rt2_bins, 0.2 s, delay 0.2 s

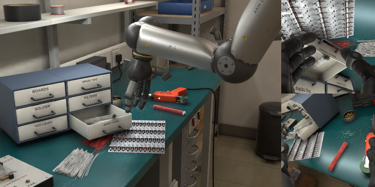R 466 -339 195, 78 56 -28, 44 -81 -40, 126, tips 0 -75 145, 23 74 147, 0 74 147, -23 74 147. L 543 56 127, 20 8 -98, -9 99 6, 40, tips 0 30 145, 23 -27 147, 0 -28 147, -23 -28 147. Camera 86 1016 500, 39 -87 -30, -91 -41 -1

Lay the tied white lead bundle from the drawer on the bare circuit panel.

0 128 128 128 128 128 128 0 128 128 128 128 128 128 128 128 128 128 128 128 157 127 127 119 131 106 130 128 128 128 128 128 128 128 128 128 128 128 128
